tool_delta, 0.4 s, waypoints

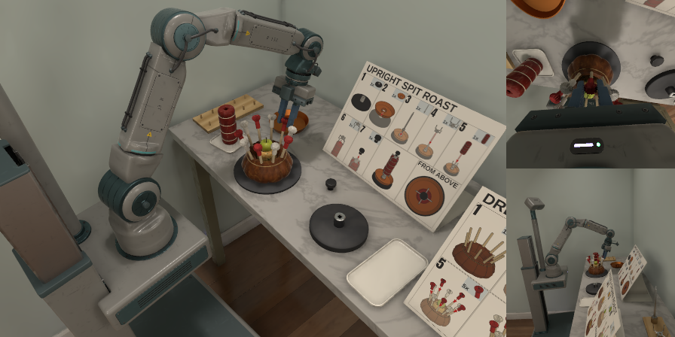R 53 637 915, -26 95 -16, 76 10 -64, 24. Base. Camera 786, -4 67 75, 100 7 0

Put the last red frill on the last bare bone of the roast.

R500500500499502500515 B500500500
